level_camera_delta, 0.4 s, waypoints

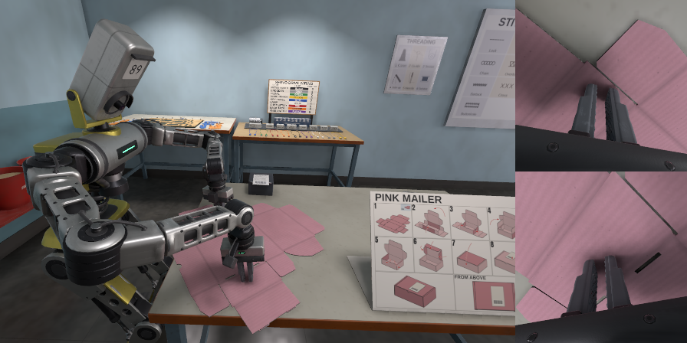R -11 525 486, 12 99 0, -99 12 4, 11. L -130 525 788, 9 99 -6, 91 -11 -41, 12. Base. Camera 541, 1 39 92, 100 -4 0

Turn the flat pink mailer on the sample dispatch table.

R469507513500496502501 L514506528502491500501 B500500500
